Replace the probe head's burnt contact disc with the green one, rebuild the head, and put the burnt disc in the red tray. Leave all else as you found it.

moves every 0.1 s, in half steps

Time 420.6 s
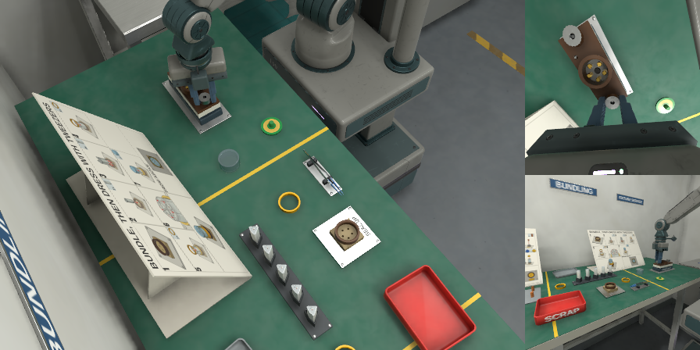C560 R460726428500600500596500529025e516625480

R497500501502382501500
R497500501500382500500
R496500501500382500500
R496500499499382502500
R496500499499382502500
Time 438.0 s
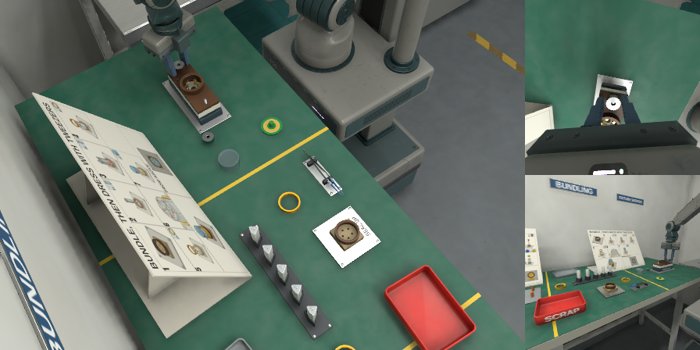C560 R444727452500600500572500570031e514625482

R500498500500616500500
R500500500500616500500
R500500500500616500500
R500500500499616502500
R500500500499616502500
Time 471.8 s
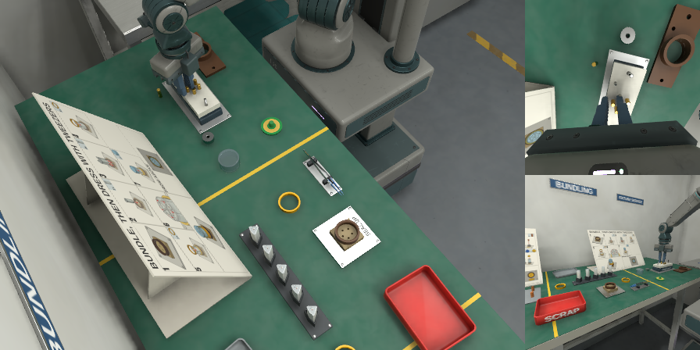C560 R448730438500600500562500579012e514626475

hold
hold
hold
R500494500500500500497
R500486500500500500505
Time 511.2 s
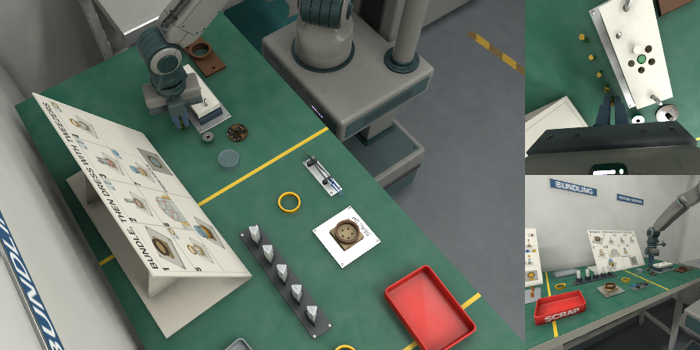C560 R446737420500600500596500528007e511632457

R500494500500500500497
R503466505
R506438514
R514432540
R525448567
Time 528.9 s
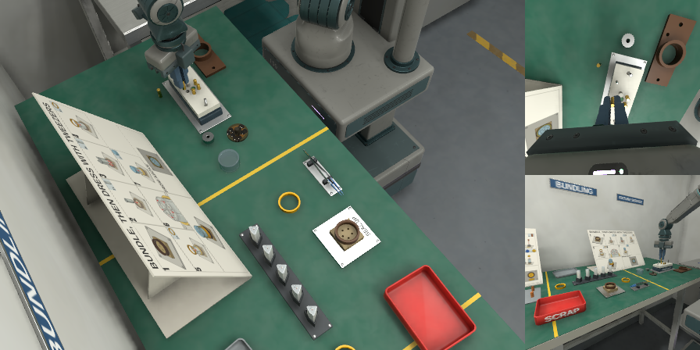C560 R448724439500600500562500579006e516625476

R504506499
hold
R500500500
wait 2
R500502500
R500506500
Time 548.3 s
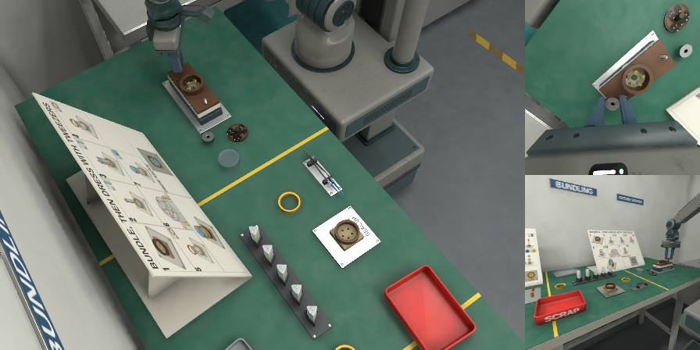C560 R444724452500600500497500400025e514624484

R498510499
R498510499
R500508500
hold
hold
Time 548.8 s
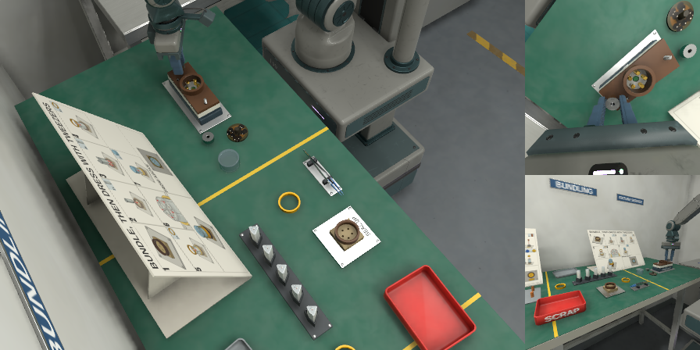C560 R444726452500600500497500400025e514625484

hold
R498500499500548500500
R498500499500596500500
R498500499500612500500
R498500499500614500500
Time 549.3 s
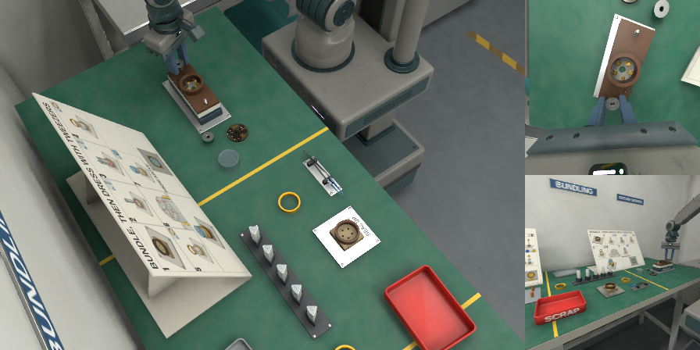C560 R444726452500600500436500423025e514625483

R498500499500616500500
R498500499500616500500
R498500499500616500500
R498500499500616500500
R498500499499614502500
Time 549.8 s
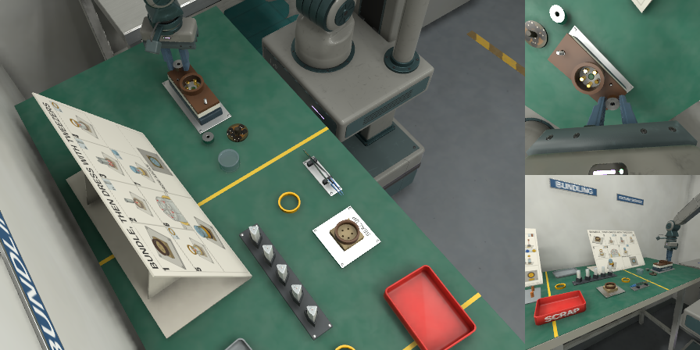C560 R444726452500600500402500520025e514625483

R500500500499614502500
R500500500500616500500
R500500500500616500500
R500500500500614500500
R500500500500614500500e503500490
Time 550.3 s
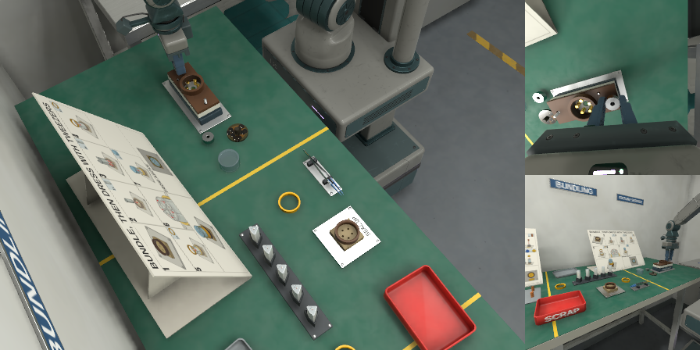C560 R444726452500600500471500596025e514625482

R500500500500614500500
R500500500500614500500
R501500498500614500500
R501500498499614502500
R501500498499616502500
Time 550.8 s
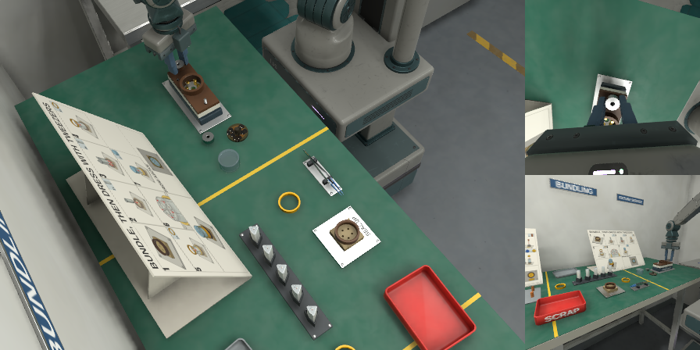C560 R444726452500600500570500571025e514625481

R499500497500614500500
R499500497498614499500
R499500497499614502500
R499500497499614502500
R499500497499616502500
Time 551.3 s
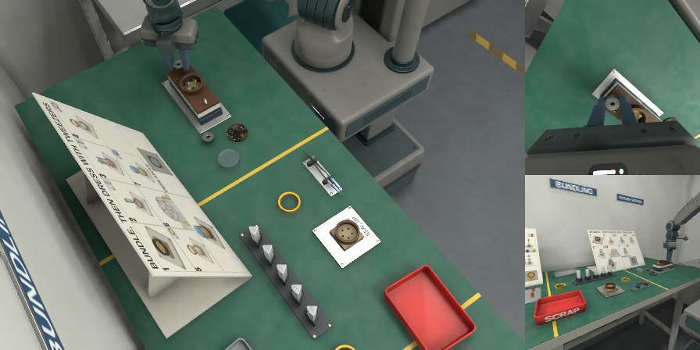C560 R444726452501600500596500472025e515625480

R499500497499616502500
R497500497499606502500
R497500497499566502500
R497500497499524502500
hold
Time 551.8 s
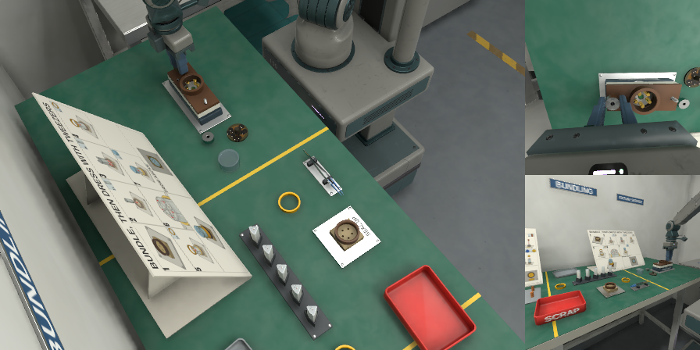C560 R444726452501600500562500421025e515625479

hold
R500500500500500500500
hold
hold
hold
R499500497499494502510
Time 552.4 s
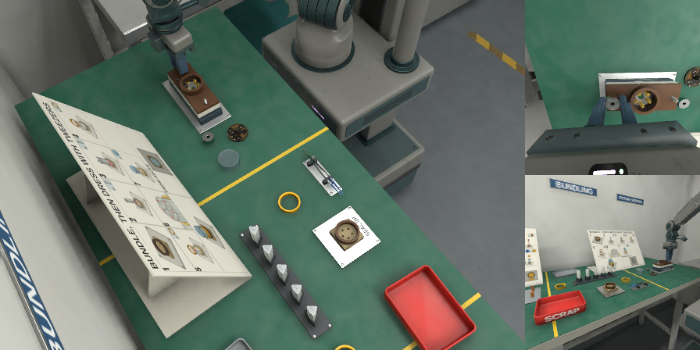C560 R444726452501600500562500421025e515625479

R497500497499484502506
R498500499500446500500
R499500502500406500500
R500500500500388500500
R500500500500384500500
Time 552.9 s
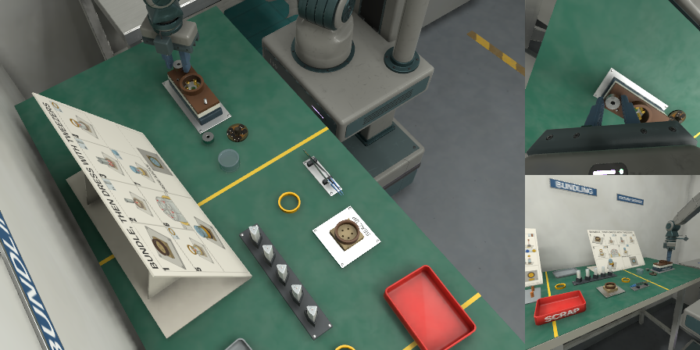C560 R444726452500600500598500481031e515625480

R500500500500384500500
R499500502500384500500
R500500500501384498500
R501500498501384498500
R500500500500384500500
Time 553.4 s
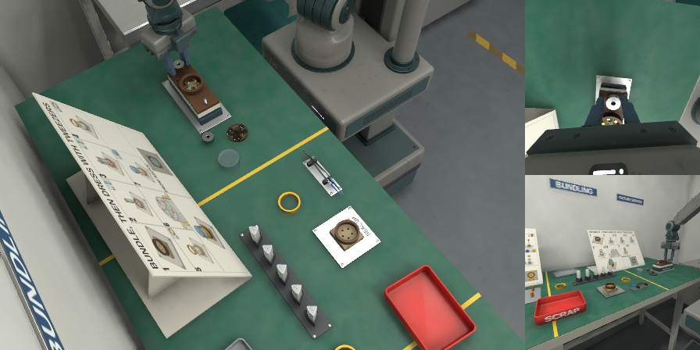C560 R444726452500600500562500578031e514625481

R500500500500384500500
R500500500500384500500
R500500500500384500500
R500500500500384500500
R500500500502384501500
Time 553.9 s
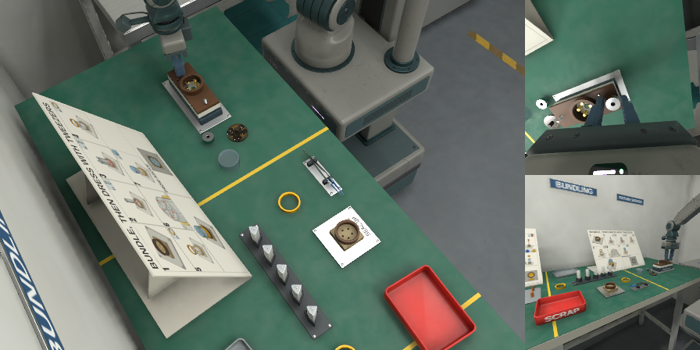C560 R444726452500600500460500592031e514625482

R500500500502384501500
R500498500500384500500
R500498500501384498500
R500500500501384498500
R500500500500384500500
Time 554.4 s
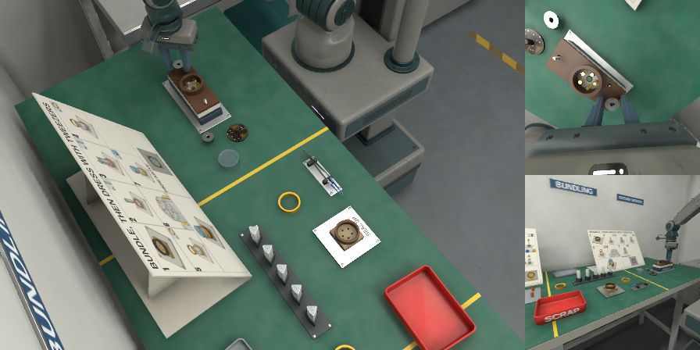C560 R444726452500600500400500507031e513625483

R499500502500384500500
R500500500500384500500
R500500500500384500500
R500500500500384500500
R500500500500384500500
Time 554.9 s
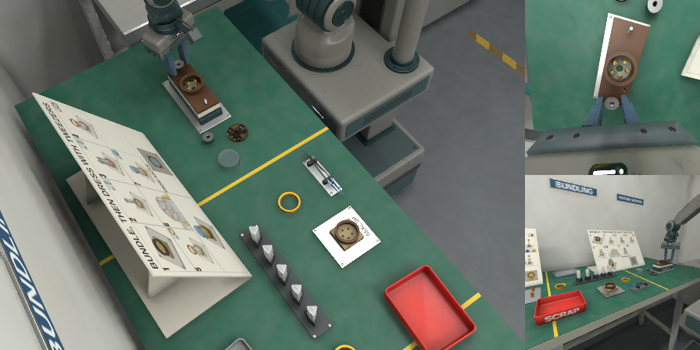C560 R444726452500600500448500415031e513625483

R500500500500384500500
R500500500500392500500
R500500500500428500500
R500500500500470500489
R500500500500496500500
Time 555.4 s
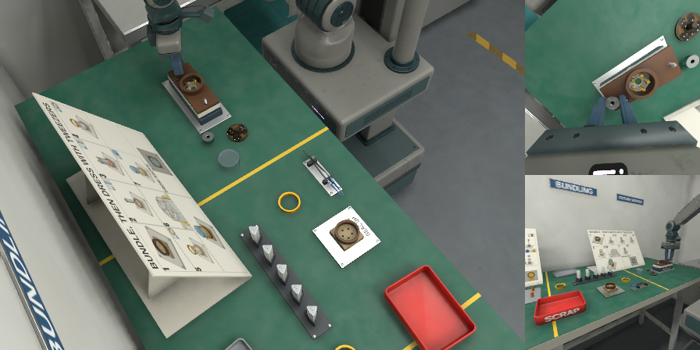C560 R444726452500600500510500401025e513625484

R501500498500512500500
R501500498500554500500
R501500498500596500494
R501500498500616500500
R501500498499620502500
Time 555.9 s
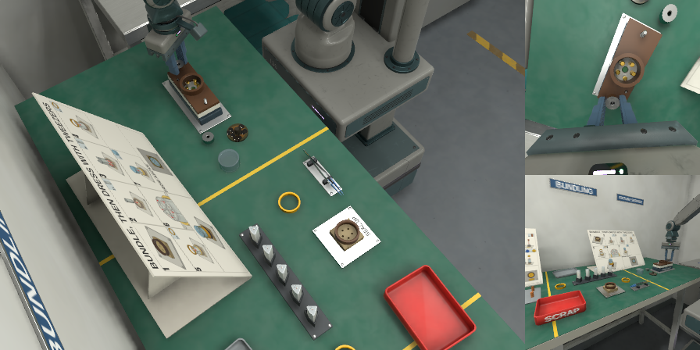C560 R444726452500600500443500417025e513625484

R501500498499620502500
R499500497500620500500
R499500497498620499500
R499500497499620502500
R499500496499620502500e505500491
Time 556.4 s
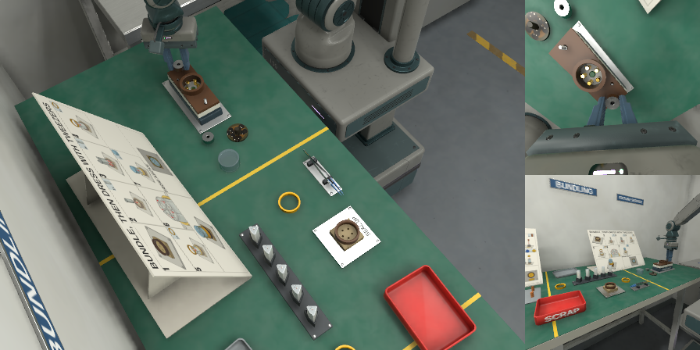C560 R444726452500600501401500513025e513625483

R499500496499622502500
R497500497499620502500
R497500497497620501500
R497500497499620502500
R497500497499620502500
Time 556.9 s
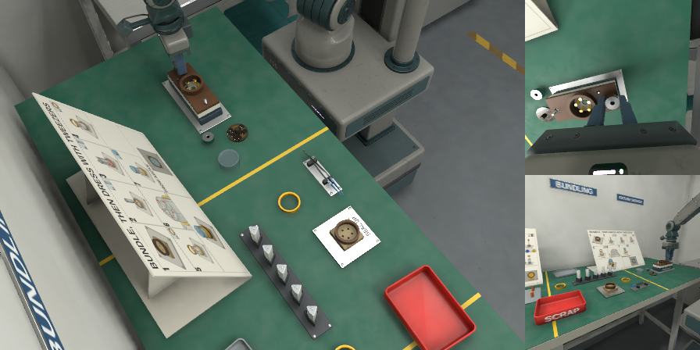C560 R444726452501600501468500595025e514625482

R497500497499620502500
R497500497499622502500
R496500499499622502500
R496500499499620502500
R496500499499620502500
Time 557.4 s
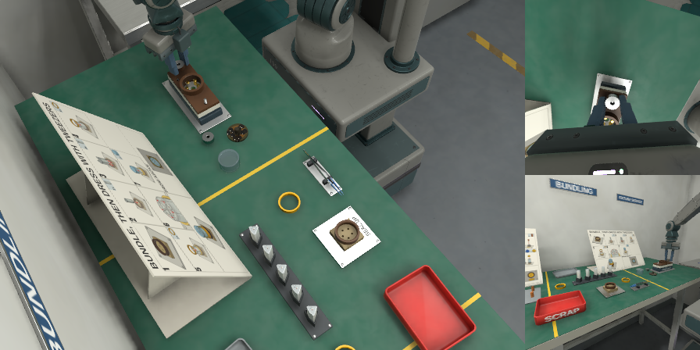C560 R444726452501600500570499571025e514625481

R496500499499620502500
R496500499499620502500
R498500499501620503500
R498500499501620503500
R498500499499620502500
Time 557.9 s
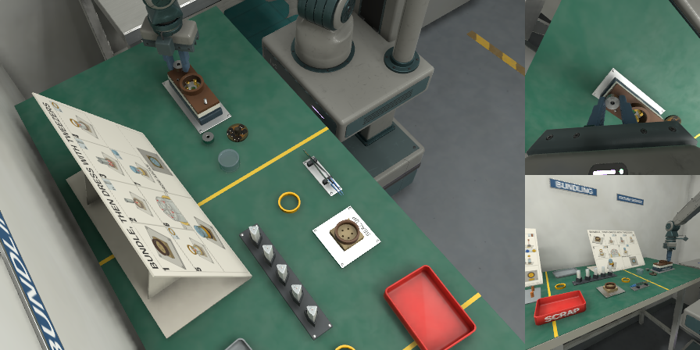C560 R444726452501600500595500468025e514625480

R498500499499620502500
R498500499499610502500
R500500500499568502500
R500500500500524500500
R500500500500504500500
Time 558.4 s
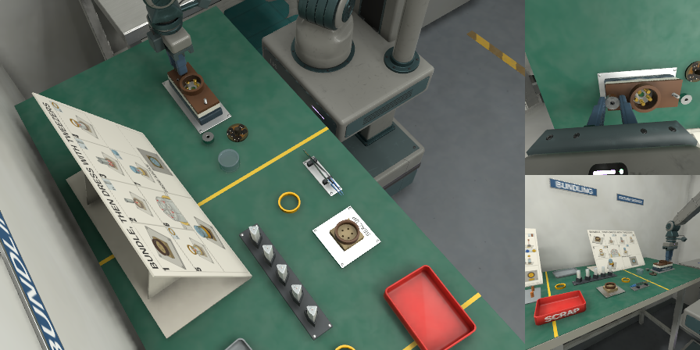C560 R444726452500600500557500418025e515625480

hold
R500500500500500500510
R500500500500496500506
R500500500500486500500
R500500500500446500500
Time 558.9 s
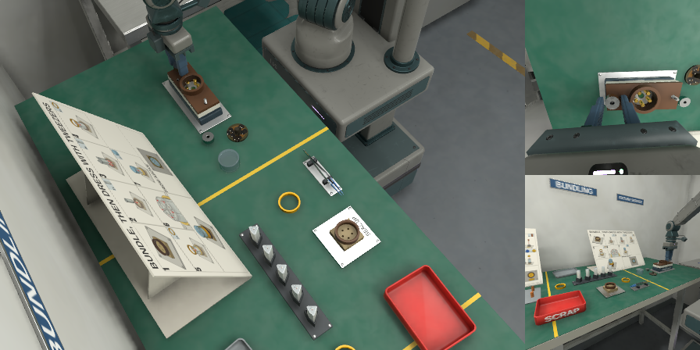C560 R444726452500600500564500424031e515625480

R500500500500404500500
R500500500500386500500
R499500502500384500500
R500500500500382500500
R500500500500382500500
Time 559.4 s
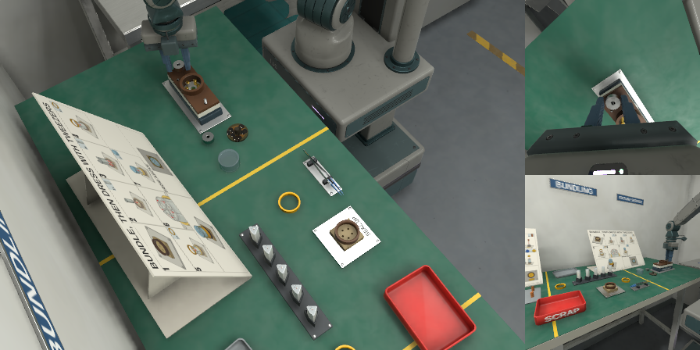C560 R444726452500600500598500519031e514625481

R500500500502382501500
R500500500502382501500
R500498500501384498500
R500498500501384498500
R500500500500382500500
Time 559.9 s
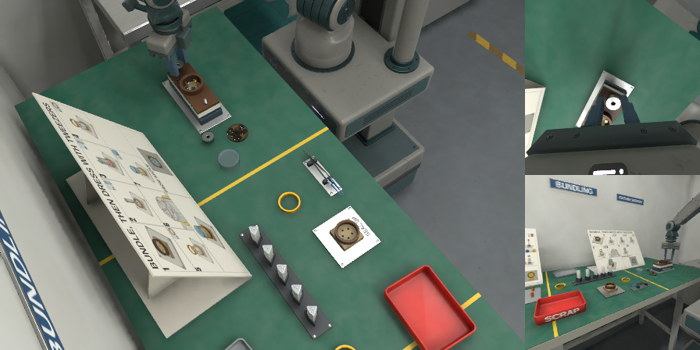C560 R444726452500600500527500596031e514625482

R500500500500382500500
R500500500501382498500
R500500500501382498500
R500500500500382500500
R500500500500382500500
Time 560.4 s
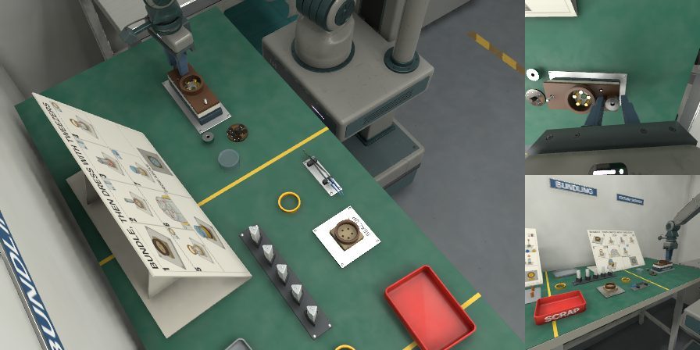C560 R444726452500600500426500567031e513625483

R500500500500384500500
R500500500500384500500
R500500500500382500500
R500500500500382500500
R500500500500382500500
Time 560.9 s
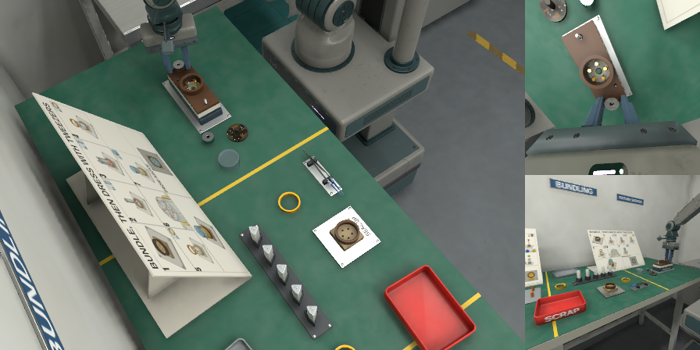C560 R444726452500600500406500465031e513625483

R500500500500382500500
R500500500500382500500
R500500500500384500500
R500500500500384500500e504500495
R500500500500390500500
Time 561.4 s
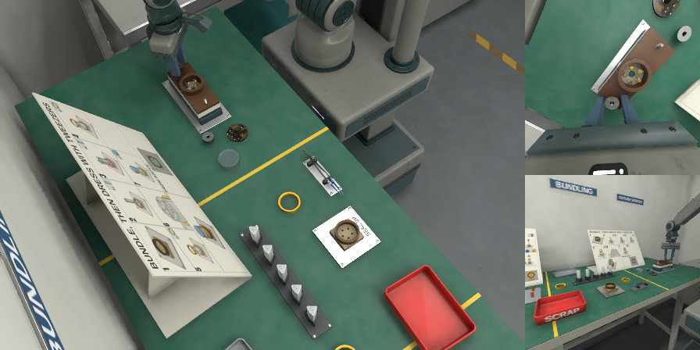C560 R444726452500600500488500401031e513625483

R501500498500426500500
R499500502500470500489
R500500500500496500500
R500500500500514500500
R500500500500554500500
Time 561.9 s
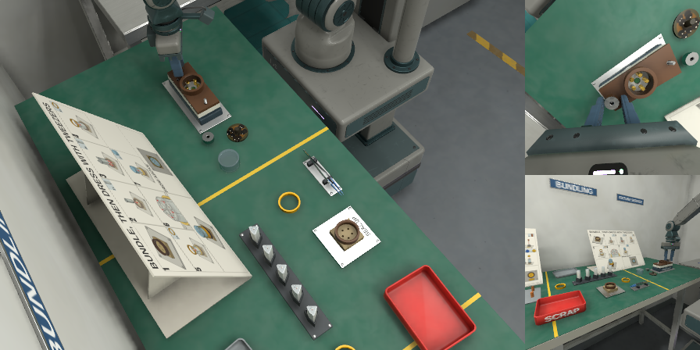C560 R444726452500600500502500400028e513625483

R500500500500594500500
R501500498499614502500
R501500498499618502500
R501500498500620500494
R499500497500620500500
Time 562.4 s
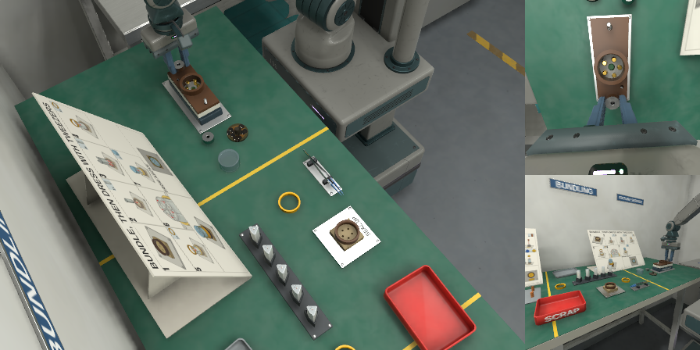C560 R444726452500600500414500450025e513625483

R499500497500618500500
R499500497499618502500
R499500497499620502500
R499500497499620502500
R497500497499618502500
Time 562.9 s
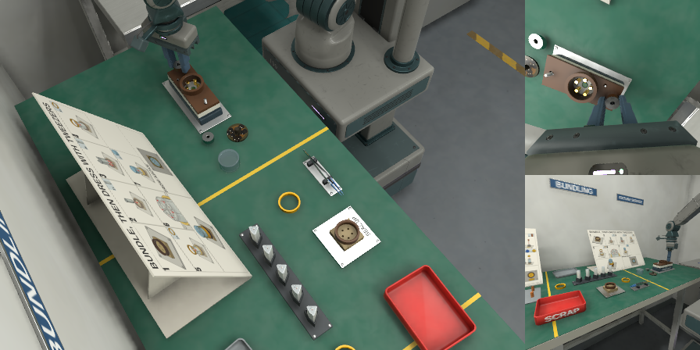C560 R444727452500600501416500555025e514625482

R497500497499618502500
R497500497499620502500
R497500497499620502500
R497500497499618502500
R496500499499618502500
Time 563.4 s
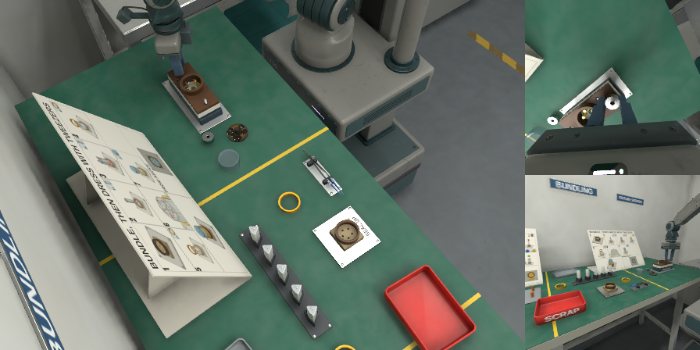C560 R444727452501600500511500599025e514625482

R496500499499620502500
R496500499501620503500
R496500499501620503500
R496500499499618502500
R496500499499618502500
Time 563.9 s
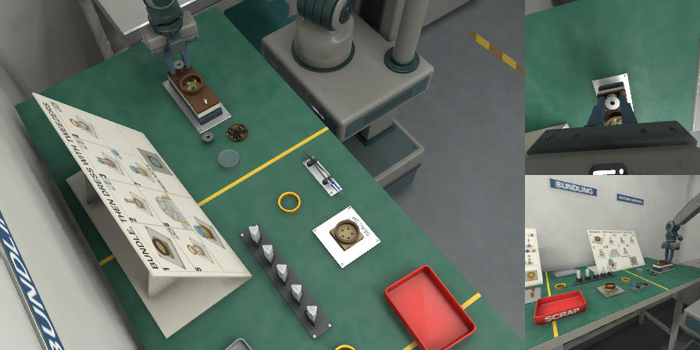C560 R444727452501600500594499535025e514625481

R498500499499620502500
R498500499499620502500
R498500499499618502500
R498500499499618502500
R498500499501610503500
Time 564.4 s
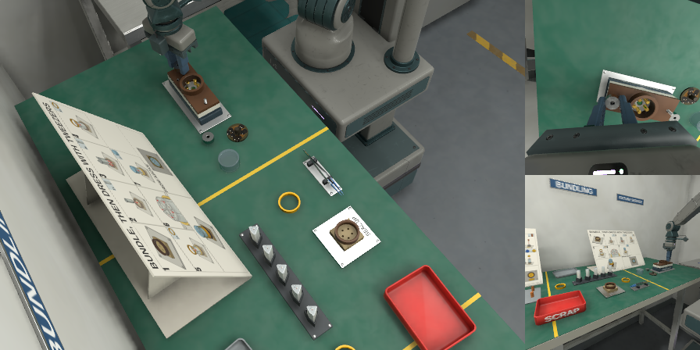C560 R444727452500600500573499431025e514625480

R500500500501570503500
hold
R500500500500504500500
hold
hold
R500500500500496500510
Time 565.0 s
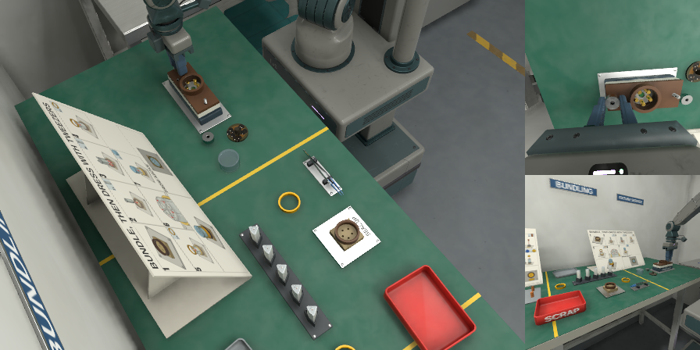C560 R444727452500600500557500418025e515625480

R500500500500484500506
R500500500500444500500
R500500500500406500500
R499500502501388498500
R500500500501382498500
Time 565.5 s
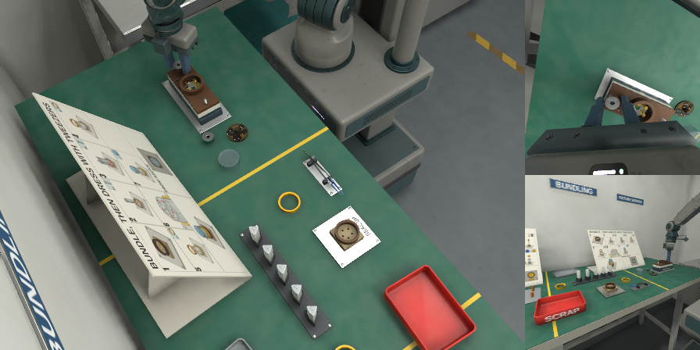C560 R444727452500600500594500465031e514625481

R500500500500382500500
R500498500500382500500
R500498500500382500500
R500500500500382500500
R500500500500384500500
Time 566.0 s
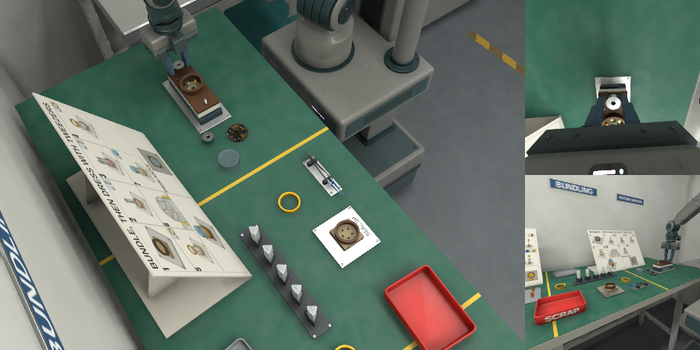C560 R444727452500600500573500569031e514625482

R500500500500384500500
R500500500502382501500
R500500500502382501500
R500500500501382498500
R500500500501382498500
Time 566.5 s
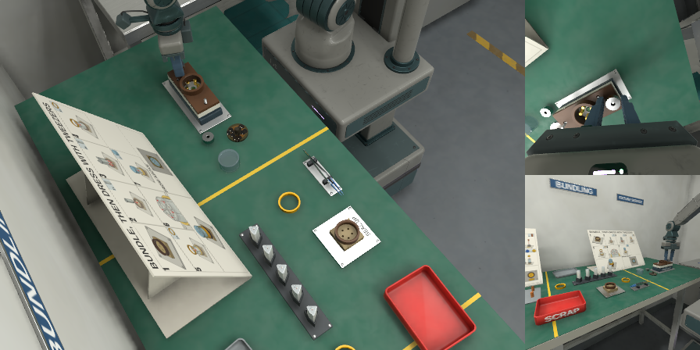C560 R444727452500600500472500596031e513625482

R500500500500382500500
R500500500500384500500
R500500500500384500500
R500500500500382500500
R500500500500382500500e502500494
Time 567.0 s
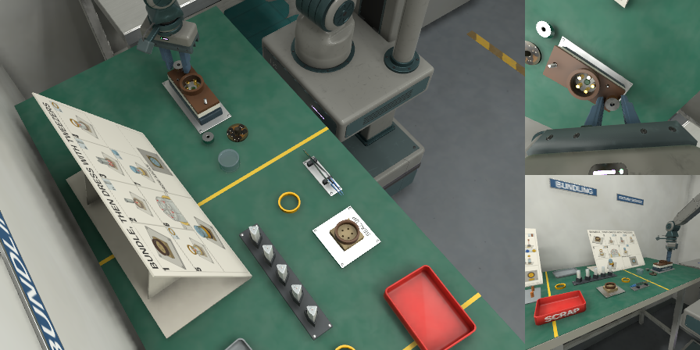C560 R444727452500600500402500518031e513625483

R500500500502382501500
R500500500502382501500
R499500502500384500500
R500500500500384500500
R500500500500382500500
